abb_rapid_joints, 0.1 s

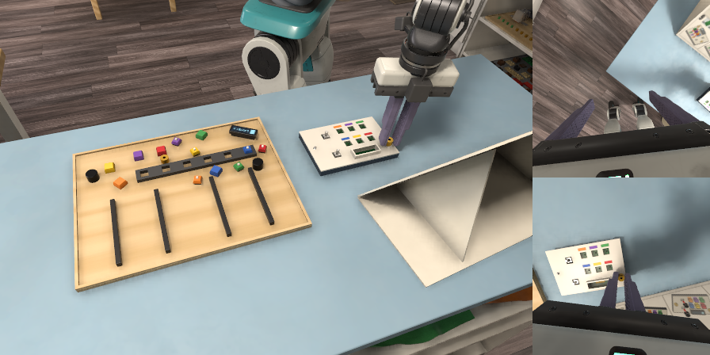R joints 105 -12 129 112 88 52 151, 351 -426 37, 0 0 -100, 91 42 0, 15. L joints 99 12 -87 88 99 -95 77, 441 0 234, 0 0 -100, 0 -100 0, 128. Torso joints 390. Base. Camera 342 -1037 552, -25 60 -76, 91 41 3
T_ROB_R: MoveAbsJ [104.8,-12.5,128.8,112.3,88.5,52.2,151.0], vmax, fine, tool0;
T_ROB_R: g_MoveTo 14.7;
T_ROB_L: MoveAbsJ [98.9,12.0,-86.9,88.2,98.6,-95.2,76.9], vmax, fine, tool0;
T_ROB_L: g_MoveTo 128.0;
Set_torso [389.5];
Set_base [0.0,0.0,0.0];

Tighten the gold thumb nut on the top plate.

T_ROB_R: MoveAbsJ [104.8,-12.5,128.8,112.3,88.5,52.3,154.5], vmax, fine, tool0;
T_ROB_R: g_MoveTo 0.0;
Set_base [-0.3,0.1,0.0];
